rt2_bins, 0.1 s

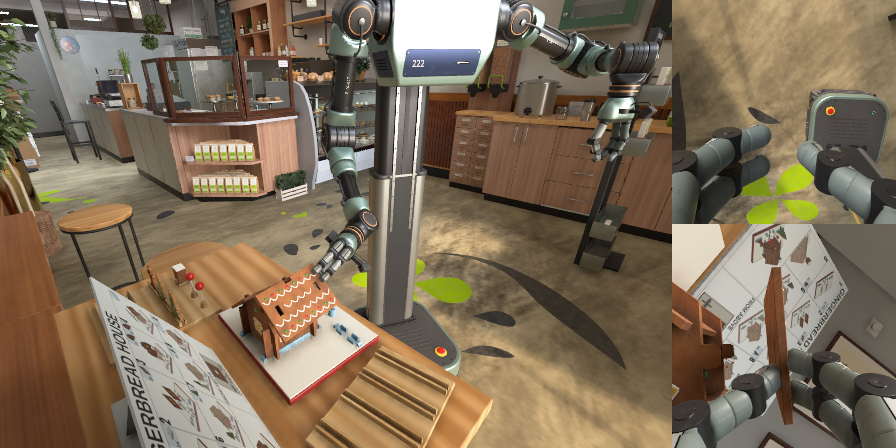R 434 -437 163, 74 -67 -5, 47 45 76, 0, tips 0 -9 145, 12 8 147, -12 8 146. L 350 381 332, 0 0 -100, -1 -100 0, 17, tips 0 18 146, 12 -17 147, -12 -17 146. Base. Camera 1005 -550 546, -88 24 -42, 27 96 -2

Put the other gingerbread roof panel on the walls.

0 126 127 124 131 129 121 255 128 128 128 128 128 128 128 128 128 128 128 128 128 128 128 218 128 128 128 128 128 128 128 128 128 128 128 128
